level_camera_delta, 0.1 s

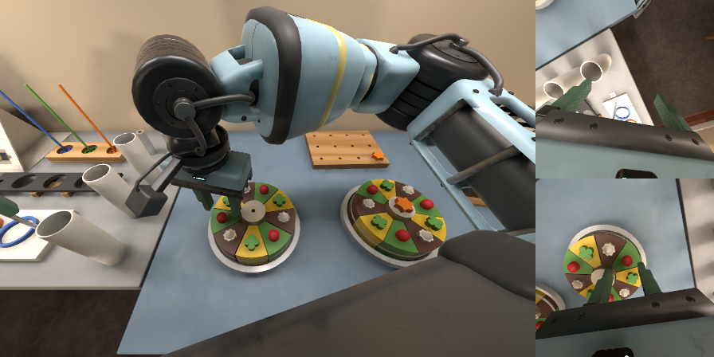R -83 281 171, -1 100 0, -97 -1 23, 44. L -363 190 68, 1 100 -1, -62 0 -79, 110. Base. Head -16 50. Camera 384, 0 77 64, 100 0 0

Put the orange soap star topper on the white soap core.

R538500521499503500500 L500500500 B500500500
